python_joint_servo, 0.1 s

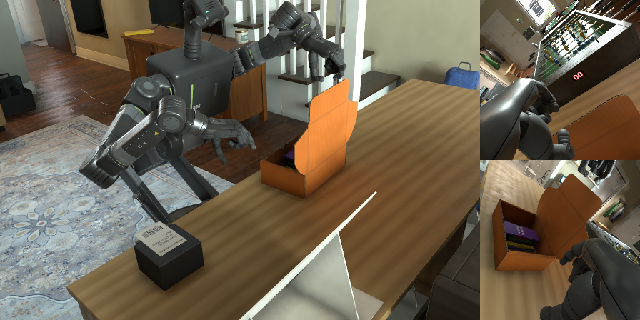R joints 65 58 -22 105 101 -75 -22, 522 -243 173, 17 29 -94, 49 80 34, 49, tips 15 3 125, 15 90 125, 6 43 74, -9 40 66, -21 39 59. L joints 130 14 -83 78 64 -87 65, 641 14 322, 27 2 -96, -96 -5 -27, 17, tips 17 -24 106, 17 -69 107, 6 -44 74, -10 -40 66, -21 -39 59. Torso joints 140. Base. Camera 1283 -982 728, -63 61 -48, 72 69 -6
right.servo_j([1.140, 1.013, -0.377, 1.840, 1.762, -1.309, -0.388])
right.gripper.move(0.049)
right.move_thumb(0.015, 0.003, 0.125)
right.move_index(0.015, 0.090, 0.125)
right.move_middle(0.006, 0.043, 0.074)
right.move_ring(-0.009, 0.040, 0.066)
right.move_little(-0.021, 0.039, 0.059)
left.servo_j([2.268, 0.247, -1.457, 1.361, 1.114, -1.517, 1.143])
left.gripper.move(0.017)
left.move_thumb(0.017, -0.024, 0.106)
left.move_index(0.017, -0.069, 0.107)
left.move_middle(0.006, -0.044, 0.074)
left.move_ring(-0.010, -0.040, 0.066)
left.move_little(-0.021, -0.039, 0.059)
torso.move(0.140)
base.move(0.000, 0.000, 0.000)

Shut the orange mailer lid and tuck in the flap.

right.servo_j([1.140, 1.013, -0.377, 1.841, 1.762, -1.309, -0.387])
right.gripper.move(0.048)
right.move_index(0.015, 0.090, 0.126)
left.servo_j([2.246, 0.256, -1.458, 1.370, 1.118, -1.517, 1.148])
left.move_index(0.017, -0.069, 0.108)
left.move_middle(0.006, -0.044, 0.075)
